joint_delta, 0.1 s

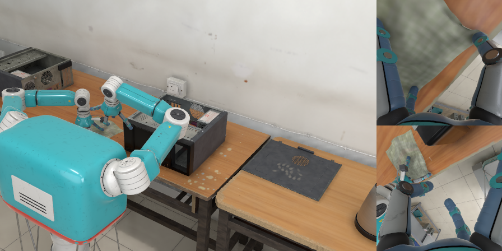R joints 98 17 -58 96 77 -87 -92, 402 117 207, 25 34 -91, -95 -12 -30, 30, tips 0 -22 123, 96 0 108, 0 21 123, -94 0 111. L joints 58 68 -56 107 -99 88 -57, 452 331 11, 0 1 -100, -28 -96 -1, 120, tips 0 68 123, 92 0 112, 0 -66 123, -96 0 108. Torso joints 324. Camera -761 -968 1137, 73 44 -52, 53 -85 3

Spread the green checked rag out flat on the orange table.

R500500500500500500500499t500501500i500500500m500500500r497500497 L500497498502499500504506t500507498i504500496m500493498r500500500
